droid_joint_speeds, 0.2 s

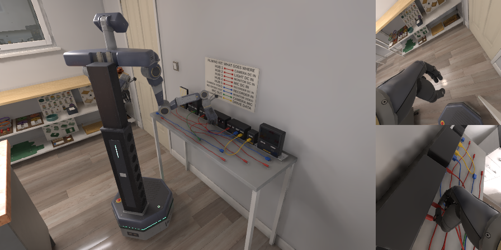R joints 35 18 36 87 -28 -88 64, 226 -582 40, 24 14 -96, -67 -69 -27, 0, tips 18 40 105, 18 59 108, 6 45 62, -10 42 56, -22 42 51. L joints -24 10 12 106 -26 -104 66, 426 189 109, -4 -22 -98, -46 -86 21, 23, tips 15 -28 124, 23 -66 125, 6 -66 125, -10 -40 66, -21 -39 60. Torso joints 723. Base. Camera -1172 -741 835, 84 21 -49, 21 -98 -5

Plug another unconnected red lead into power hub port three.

[0.03, 0.14, 0.00, -0.15, -0.05, 0.03, 0.04, 1.00, 0.000, 0.000, 0.000, 0.000, 0.000, 0.000, 0.000, 0.000, 0.000, 0.000, 0.000, 0.000, 0.000, 0.000, 0.000, 0.00, 0.01, 0.00, -0.01, -0.01, 0.00, 0.01, 0.76, 0.000, 0.000, 0.000, 0.000, 0.000, 0.000, 0.000, 0.000, 0.000, 0.000, 0.000, 0.000, 0.000, 0.000, 0.000, 0.000, 0.000, 0.000, 0.00]
